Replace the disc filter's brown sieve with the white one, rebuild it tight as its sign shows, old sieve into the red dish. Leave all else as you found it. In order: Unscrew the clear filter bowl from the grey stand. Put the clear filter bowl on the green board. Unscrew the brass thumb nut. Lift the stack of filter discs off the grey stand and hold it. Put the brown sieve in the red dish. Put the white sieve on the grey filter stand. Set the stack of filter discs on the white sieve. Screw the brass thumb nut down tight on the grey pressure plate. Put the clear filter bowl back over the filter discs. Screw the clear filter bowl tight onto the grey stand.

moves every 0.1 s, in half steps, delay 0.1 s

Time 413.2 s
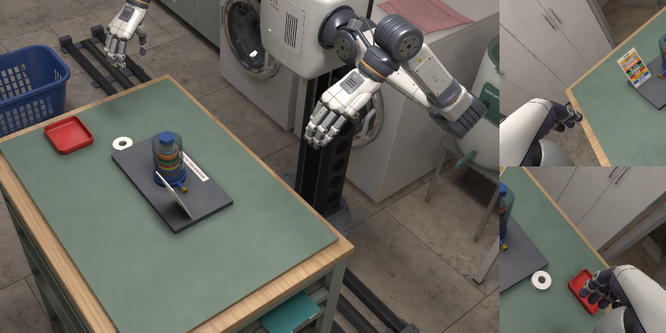C545 R425732582500600500443500418067t515506624i521588625m504588625r488589622l472591609e422709680 L543704480496600505588501548096t515512623i521394624m504394625r487393622l472396602e618716508

L479518507507528513500e486532493
L473520508507530513500e481532491
L467516510507532517500e479532490
L461512513507536519500e473528488
L455510519507538521500e465530485
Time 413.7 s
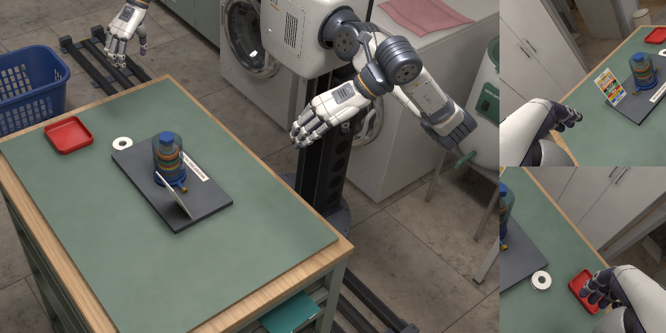C545 R425732582500600500443500418067t515506624i521588625m504588625r488589622l472591609e422709680 L536708482486598513597510524096t515512623i521394624m504394625r487393622l472396602e613724506

L446504522506542523500e457530483
L438498526504544526500
L434492529502544528500
L429488535500544528500e443512480
L425484537500544526500e439504480
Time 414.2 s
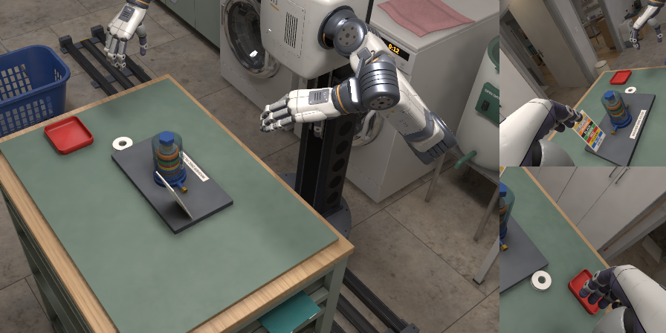C545 R425732582500600500443500418067t515506624i521588625m504588625r488589622l472591609e422709680 L520708489473593525594531486096t515512623i521394624m504394625r487393622l472396602e601730501

L419486536498542524500e431498479
L411494536499540520500e421498480
L401504535497538514500e413490482
L397514533493534508500e409484485
L393526534490532501500e402484491
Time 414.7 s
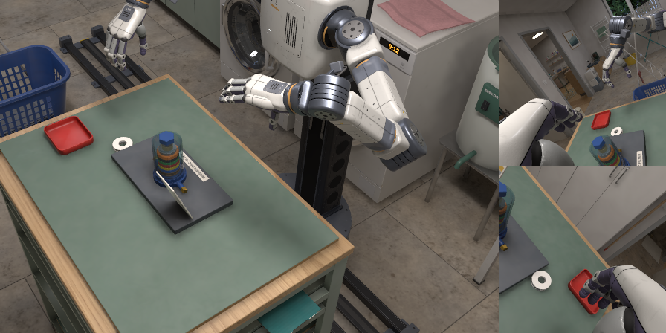C545 R425732582500600500443500418067t515506624i521588625m504588625r488589622l472591609e422709680 L497706499468589534576545453096t515512623i521394624m504394625r487393622l472396602e579728496

L395534536486528495500e404480497
L399538539485526491500e406472501
L407536539481524487500e409460505
L417534538477522486500e417458510
L429526535477520488500e423460514
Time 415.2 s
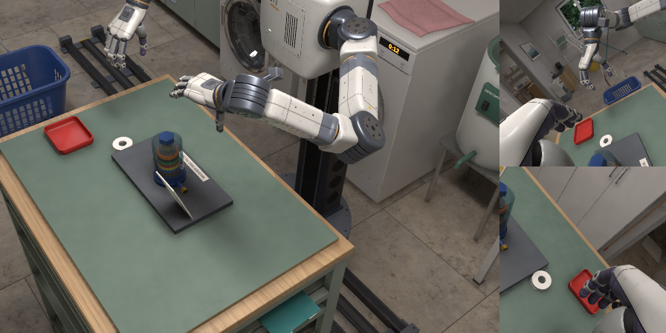C545 R425732582500600500443500418067t515506624i521588625m504588625r488589622l472591609e422709680 L471715508484595528564531430096t515512623i521394624m504394625r487393622l472396602e555720496

L440522532477518488500e435462517
L448518528477516490500e440460520
L456516523478512492500e455460517
L465512517480510493500e459466517
L475508512482508493500e467474516
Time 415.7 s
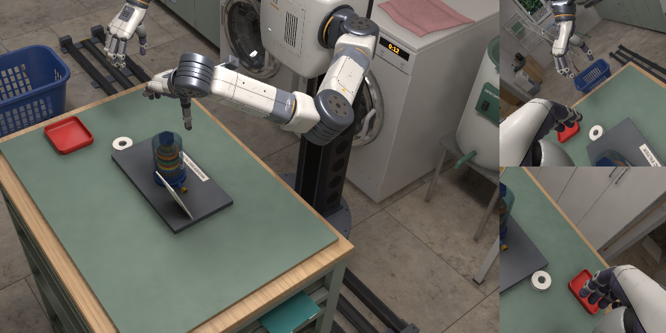C545 R425732582500600500443500418067t515506624i521588625m504588625r488589622l472591609e422708680 L458721515495599511555512417096t515512623i521394624m504394625r487393622l472396602e542712500

R500498500 L481504509486508495500e477474512
L485502507490506497500e485480509
L492502503494502498500
hold
hold
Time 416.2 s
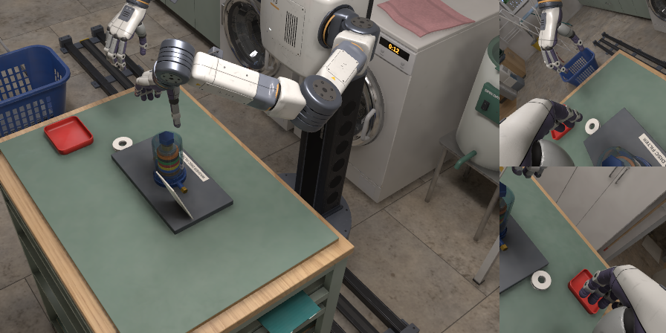C545 R425732582500600500443500418067t515506624i521588625m504588625r488589622l472591609e422708680 L453722517500600500551500414096t515512623i521394624m504394625r487393622l472396602e535706503

hold
hold
L500516500500512500500t500496501i500504501m500505500r500505500l500503502
L500536498500526500500
L498562498500542500500i500507501m500505500r500505500l500503502
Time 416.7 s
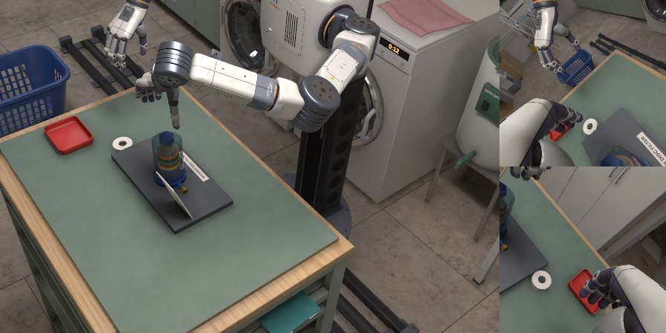C545 R425732582500600500443500418067t515506624i521588625m504588625r488589622l472591609e422708680 L454725516500600500543500410096t515509624i521398625m504398625r488397622l472398604e534708503

L496578496500552500500t500494500i500505500m500505500r500505500l500504502
L498588498500558500500t500493501i500503500m500501500
L498582498500556500500t500477502i500510501m500506500r500503500
L498562498500544500500t500493501i500504501m500503500
L500538500500528500500t500504499i500499500m500502500
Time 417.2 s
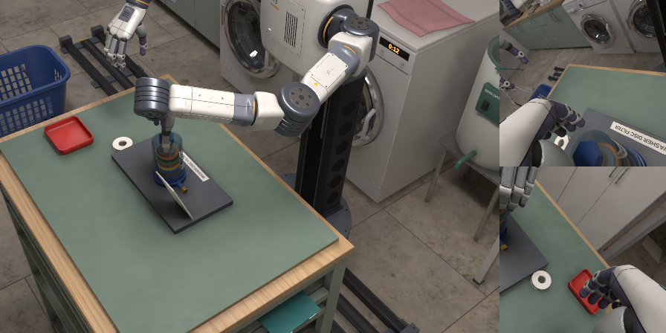C545 R425732582500600500443500418067t515506624i521588625m504588625r488589622l472591609e422708680 L453745515500600500498500400073t515494626i521408626m504404625r488402622l472402606e524716509

L500518502500514500500t500510498
L500506500
Lt500503500
hold
Lt500492500i500504500m500506500r500506500l500502501
Lt500488500i500511500m500512500r500512500l501507503
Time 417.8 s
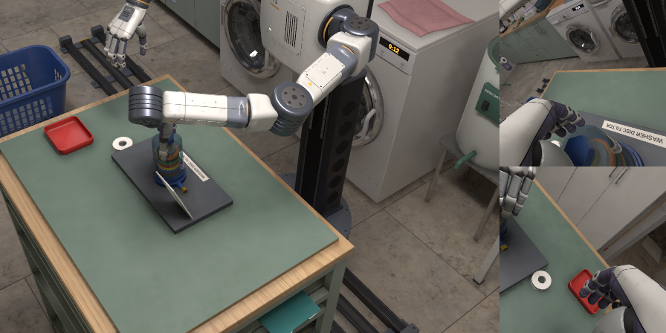C545 R425732582500600500443500418067t515506624i521588625m504588625r488589622l472591609e422708680 L453748515500600500492500400083t515502625i521405626m504405625r488404622l472402606e523716510

Lt500489500r500512500
L502498500500492500500t500496500i500503500m500505500r500505500l501509503
L502498500500482500500t500495500m500501500r500503500l500506501
L500500498500470500500t501482499i500506500m500504499r500501500e528504480
L500500500500460500500t503470497i499514500m500508499
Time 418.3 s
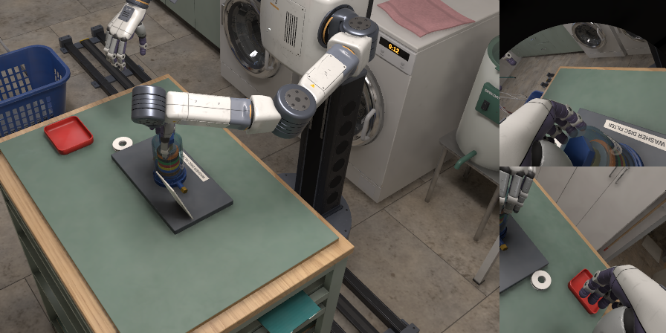C545 R425732582500600500443500418067t515506624i521588625m504588625r488589622l472591609e422709680 L453747515500600500504500400068t513494624i522411626m504411625r488415622l473414609e526717508

L500500500500446500500t505468496i499516500m500510499
L500498502500430500500t508468496i498518499m500513499r500502500l500502500
L500498502500410502500t510468495e589508458
L500500502500394502500
L500500502500390500500
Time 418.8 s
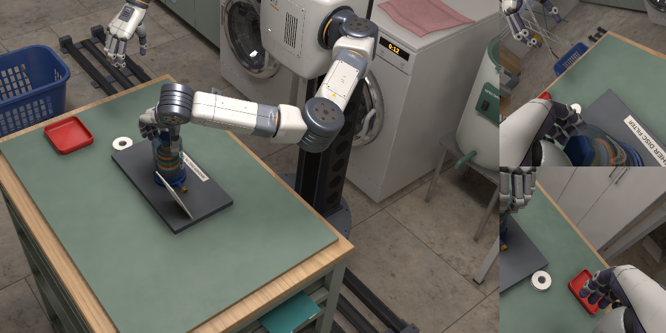C545 R425732582500600500443500418067t515506624i521588625m504588625r488589622l472591609e422709680 L453747515500600499566500425066t516492625i522411626m504412625r488417622l473415609e545719499

L500500504500392500500
L500500504500394500500t503469495
L500500504500398500500t503470496m500511499
L498500504500396500500t503472496i499518499
L498500504500396500500t503473496i499517499
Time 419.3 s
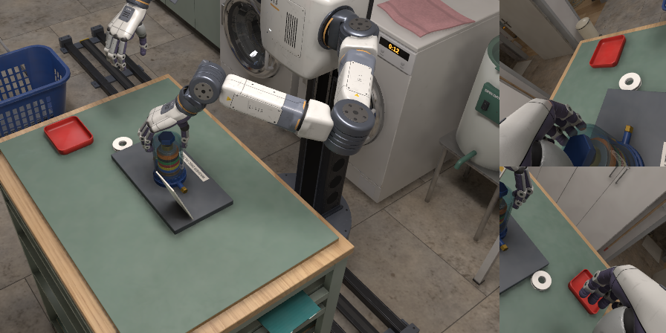C545 R425732582500600500443500418067t515506624i521588625m504588625r488589622l472591609e422709680 L453747516501600500600499510066t516492625i521411626m503412626r488417622l473415609e555716496

L498500502500394500500t503474496i499516499m501510498
L496500502498388500500t503475497
L496500502498384500500
L496498500498384498500t502476497i499515499m501509499e405486537
L496500500498382498500i499514500e404462545
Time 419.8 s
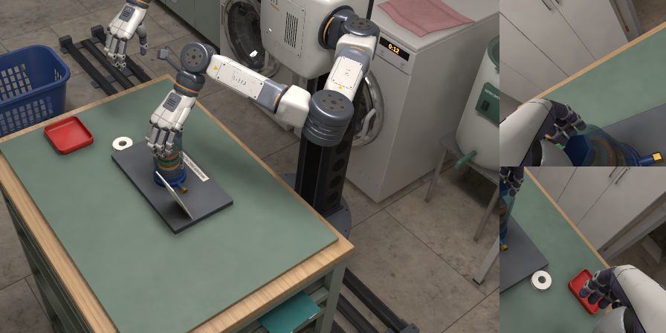C545 R425732582500600500443500418067t515506624i521588625m504588625r488589622l472591609e422709680 L453747516499600501547499588066t515492624i521411625m503412625r488417622l473415609e539712501

L496500500498382498500t503477498e410432554
L498500498498384498500e417422560
L498500498498382498500e421426568
L498500498498380496500t503474497i499515499e428428577
L500500496500380496500t503469496i499518499m501511499e432436581
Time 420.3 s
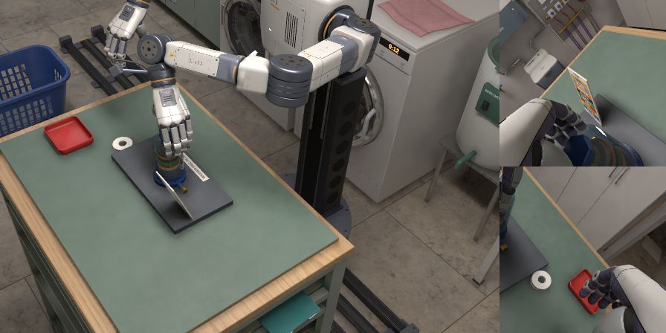C545 R425732582500600500443500418067t515506624i521588625m504588625r488589622l472591609e422709680 L452747516499600500447499585066t515492624i521411625m503412625r488417622l473415609e519695516

L500498496500400498500t503469495e447454570
L500498498498444500500
L500498498498480500500t503470496
Lt503472497i499517500
Lt503473497i499516500m502510499
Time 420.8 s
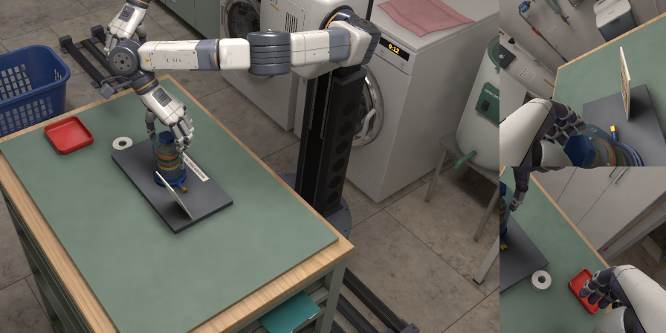C545 R425732582500600500443500418067t515506624i521588625m504588625r488589622l472591609e422709680 L452747516499600500415500552066t515493624i520411625m503412625r488417622l473415609e511689525

L500498498500502498500t502484499i500509500m501506499
L500500498500508498500t500497500i500502500m500501500
L500500498500516500500t500501500i500498500m500498500r500498500l500498500
L500498498500526500500t500503500i500496500m500496500r500496500l501499500
L498498498500542500500t500509500i500492500m500492500r500488500l500491498e521478489
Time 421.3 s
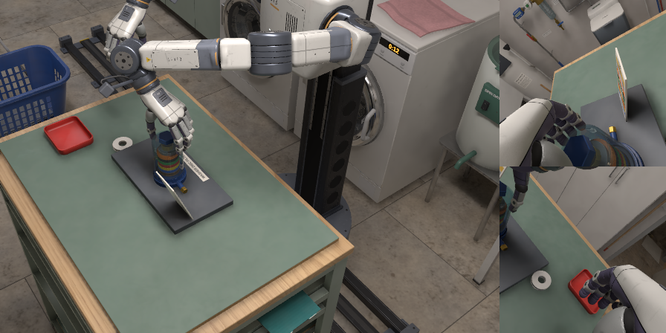C545 R425732582500600500443500418067t515506624i521588625m504588625r488589622l472591609e422709680 L452747515500600500421500561071t515495624i521409626m503410625r488415622l473414609e513688524

L498500500500574500500i500494500m501493500l500491498
L500500502500600500500t500505500i500499500m501497500e557464464
L502498502500612500500t500500499m501501500l500497499
R502500500500498500500 L502498502500614500500t500498500e580476452
R500500498 L502500502500612500500
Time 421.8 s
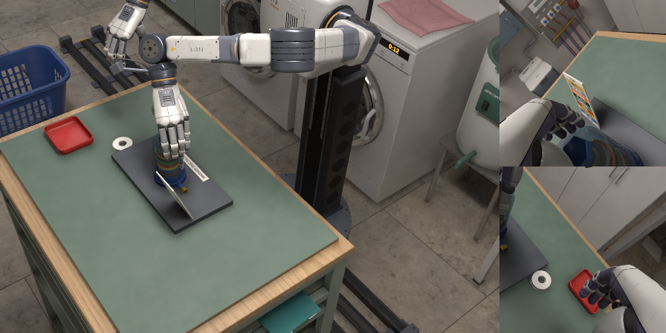C545 R425732582500600500443500418067t515506624i521588625m504588625r488589622l472591609e422709680 L452747515500600500494500600081t515502624i521405626m504405625r488405622l473405607e528681515

L502500502500610500500e588500448
L502500500500612500500
L502500500500610500500e590524452
L502502500502608500500
L502500500502602500500
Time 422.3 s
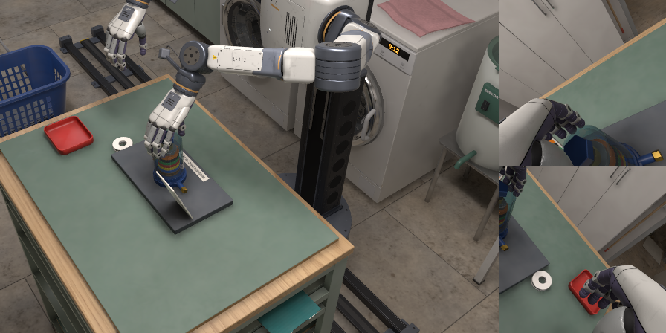C545 R425732582500600500444500417067t515506624i521588625m504588625r488589622l472591609e422709680 L453747516501600500580500560081t515501624i521405626m504405625r488405622l473404607e550685503

L500502498502594500500e552536474
L500500496502586502500
L498500498502582500500
L500502498500582500500
L500502498500582500500
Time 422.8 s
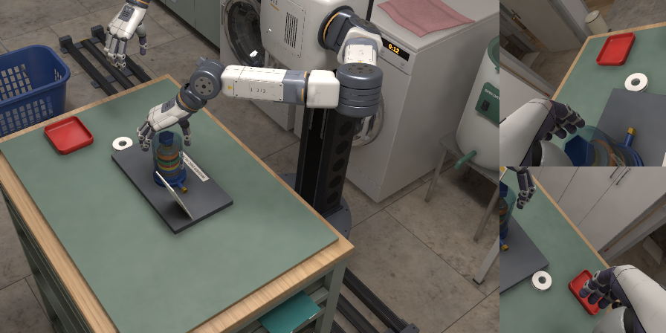C545 R425732582500600500444500417067t515506624i521588625m504588625r488589622l472591609e422709680 L453747516500600500599499484081t515501624i521405626m504405625r488405622l473404607e557695498

L500502496500588500500
L500500498500594500500
L500502500500602500500
L500502500500608500500e414526526
L498502498500610500500
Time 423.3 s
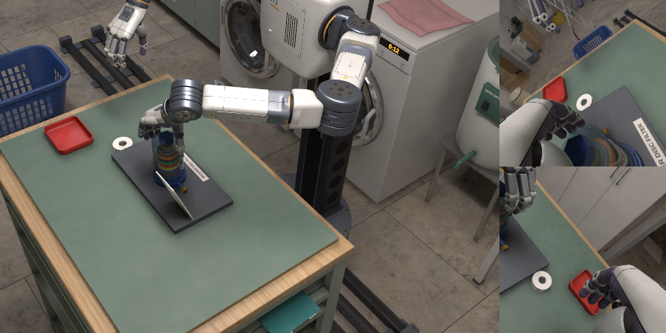C545 R425732582500600500444500417067t515506624i521588625m504588625r488589622l472591609e422709680 L453747515500600500553500415081t515501624i521405626m504405625r488405622l473404607e543706500

L498500498500614500500
L500500500500594498500e402494557
L500498502498552498500
hold
L502500498498502500500
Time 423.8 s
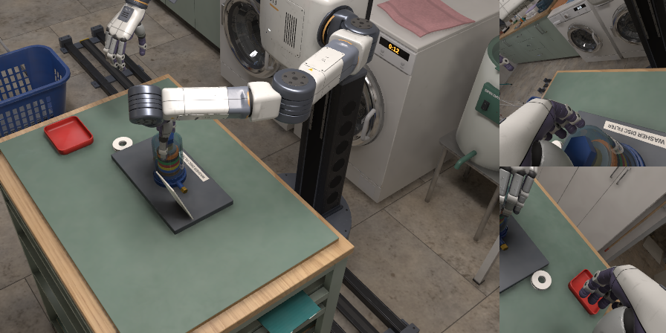C545 R424732582500600500444500417067t515506624i521588625m504588625r488589622l472591609e422709680 L453747516500600500492500400081t515501624i521405626m504405625r488405622l473404607e525706509

hold
hold
L498502500500498500500t500490500i500510500m500510500r500510500l500506502
L500502500500494500500t500496500i500501500m500501500r500505500l500504502
L502500500500486500500t500488501i500504501m500503500r500505500l500504502
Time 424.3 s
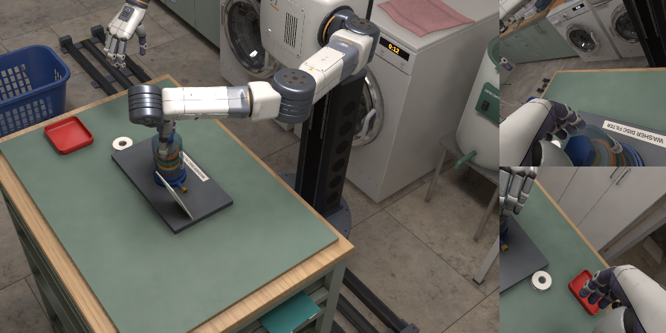C545 R424732582500600500444500417067t515506624i521588625m504588625r488589622l472591609e422709680 L453747515500600500494500400070t515496624i521410626m504411625r488411622l472408608e525706509

L502500500500476500500t500499500i500499500m500501500r500504500l500505501
L500500500500452500500t501490500i500506500m500505500l500505501
L500500502500426500500t502482499i500510500m500506500l500503500
L502498500500402500500t502476498i500512500m500507499e602494453
L502498502500390500500
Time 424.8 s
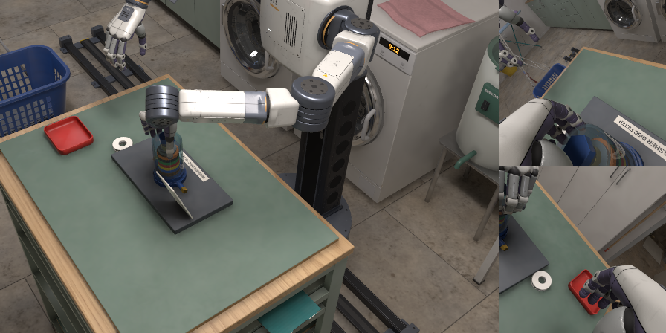C545 R425732582500600500444500417067t515506624i521588625m504588625r488589622l472591609e422709680 L453747515501600499544499410067t514493625i521411626m504411625r488415622l473417611e540706501

L502498502500390502500t502477498i500513500m500508499r500502500l499498498e596472471
L500498504500396502500
L498498504500404502500e556448496
L498498502500414502500e532436506
L498498502500418502500
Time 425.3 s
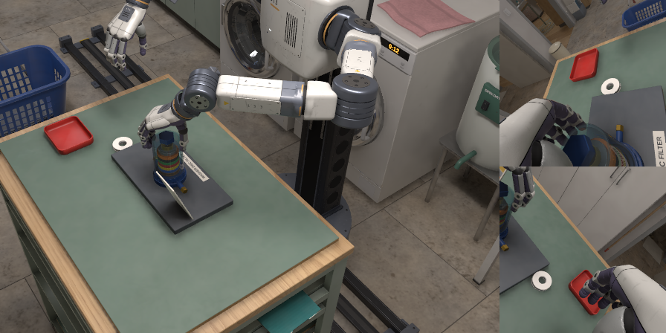C545 R425732582500600500444500417067t515506624i521588625m504588625r488589622l472591609e422709680 L453747516500600500598500478066t513493625i521411626m504411625r488417622l472415609e557696498

L498498502500418500500
L496498502498416500500e484444521
L496498502498414500500e468442528
L496498502498406500500
L496498500498396500500e431454541
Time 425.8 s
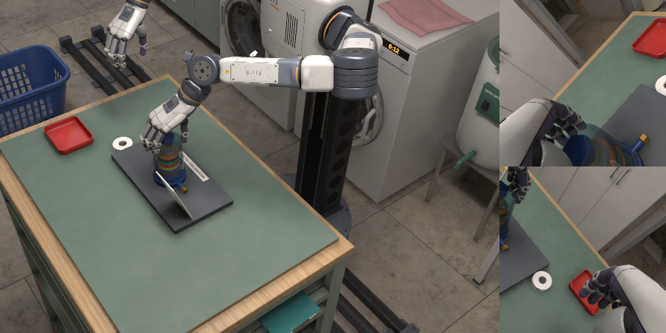C545 R425732582500600500444500417067t515506624i521588625m504588625r488589622l472591609e422709680 L453747516500600501590499544066t513493625i521411626m504411625r488417622l472415609e555685502

L496498500498390500500
L496498498498386500500t504477498i499513499e404470557
L494498498498380498500
L496498496498380498500e401496563
L496498496498380498500
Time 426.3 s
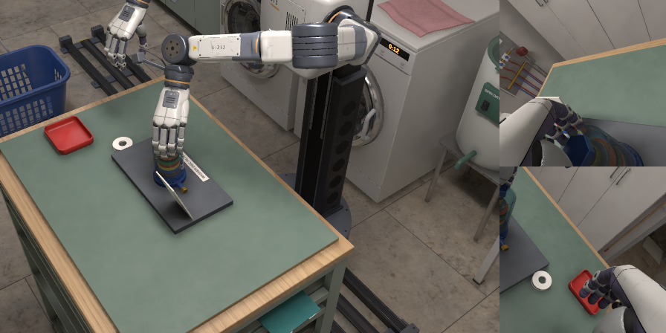C545 R425732582500600500444500417067t515506624i521588625m504588625r488589622l472591609e422709680 L453747516499600501500499600066t513493625i521411625m504412625r488417622l472415609e529677516

L498498496498380498500
L498498496498382498500e422534550
L498498496498382498500
L500498496498414498500
L500498498500460498500
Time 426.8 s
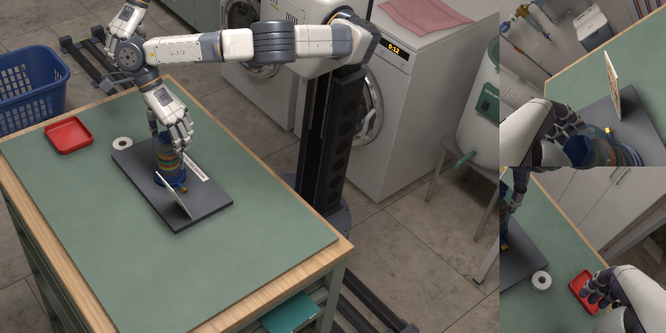C545 R424732582500600500444500417067t515506624i521588625m504588625r488589622l472591609e422709680 L452747516500600500417500556066t513493625i521411625m504411625r488417622l472415609e512685527

L500498498500490500500
hold
hold
L500498496500506498500t504479498i499511500m501507499
L500498496500514498500t502491500i500505500m500503500
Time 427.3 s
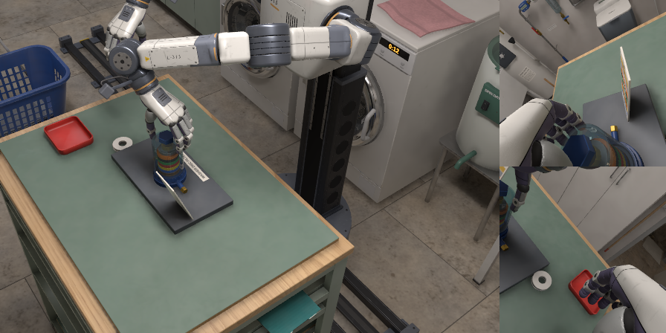C545 R425732582500600500444500417067t515506624i521588625m504588625r488589622l472591609e422709680 L452747516500600500415500553066t514493625i520411625m504412625r488417622l472415609e511686527

L500498498498522500500t499500500i500499500m500499500
L500498498498534500500t499502500i501497500m500497500r500497500l500497500
L500498498500566498500t499504500i500496500m500495500r500495500l501497500e533468484
L500500500500596498500t500506500i500495500m500494500r500489500l500489497
L502498502500610500500t501506500i500497500m500497500l500491498
